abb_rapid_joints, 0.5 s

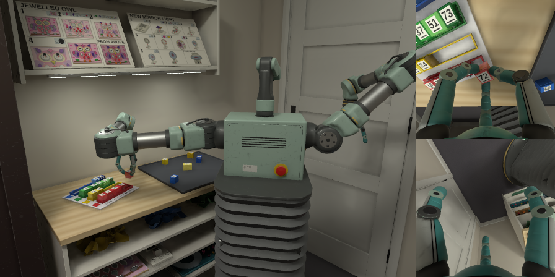R joints -8 133 10 121 -75 81 98, 347 -362 238, 0 0 -100, 0 100 0, 142, tips 0 -82 147, 71 41 147, -71 41 147. L joints 96 118 -91 110 -130 116 -55, 167 621 86, 1 0 -100, 99 -15 1, 24, tips 0 16 146, 20 -10 146, -19 -10 146. Torso joints 290. Base. Camera -1050 -6 584, 95 19 -25, 20 -98 -1
T_ROB_R: MoveAbsJ [-8.4,133.1,9.9,121.4,-75.4,80.9,97.9], vmax, fine, tool0;
T_ROB_R: g_MoveTo 142.1;
T_ROB_R: Set_thumb [0.0,-81.8,146.7];
T_ROB_R: Set_index [70.7,40.8,146.7];
T_ROB_R: Set_middle [-70.7,40.8,146.7];
T_ROB_L: MoveAbsJ [95.9,118.3,-90.7,110.4,-129.7,116.2,-55.4], vmax, fine, tool0;
T_ROB_L: g_MoveTo 24.0;
T_ROB_L: Set_thumb [0.0,16.1,145.6];
T_ROB_L: Set_index [19.7,-10.0,146.4];
T_ROB_L: Set_middle [-19.1,-10.5,146.2];
Set_torso [289.7];
Set_base [0.0,0.0,0.0];

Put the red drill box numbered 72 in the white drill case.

T_ROB_R: MoveAbsJ [-8.4,133.0,9.8,121.4,-75.5,80.8,98.0], vmax, fine, tool0;
T_ROB_L: MoveAbsJ [94.3,120.5,-91.4,110.3,-128.1,113.0,-64.0], vmax, fine, tool0;
T_ROB_L: g_MoveTo 9.1;
T_ROB_L: Set_thumb [0.0,10.7,143.2];
T_ROB_L: Set_index [6.6,-5.6,140.5];
T_ROB_L: Set_middle [-6.4,-6.9,141.2];
